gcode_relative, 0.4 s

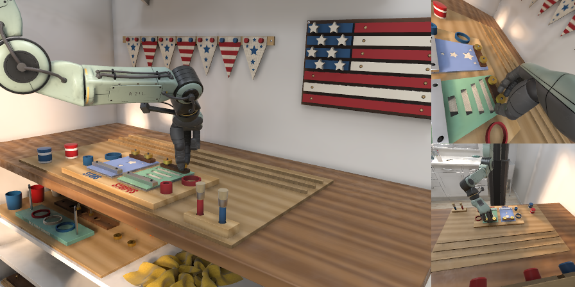R 585 138 65, 2 3 -100, 45 89 3, 29, tips 20 32 148, 31 80 150, 8 80 150, -13 48 79. Base. Camera 192 -825 380, 45 86 -24, 89 -45 2

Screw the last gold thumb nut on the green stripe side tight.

G91 G1 X1.5 Y-0.5 Z-0.6 A0.0 B0.2 C32.1 S28.8
